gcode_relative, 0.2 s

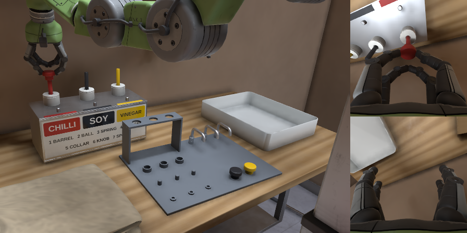R 718 -233 257, 0 0 -100, 39 92 0, 126, tips 18 -74 147, 18 74 147, -18 74 147, -18 -74 147. L 693 314 255, 28 -8 -96, 31 95 1, 26, tips 18 20 146, 18 -22 145, -18 -5 141, -18 5 141. Base. Camera -247 537 501, 74 -55 -39, -57 -82 6

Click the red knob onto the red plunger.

T1 G91 G1 X-0.4 Y-0.2 Z0.5
T2 G91 G1 X-0.7 Y-0.1 Z0.6 A0.0 B0.0 C0.0 S11.7
T2 M100 (index) 0.0 -0.9 1.2
T2 M100 (middle) 0.0 -0.1 1.1
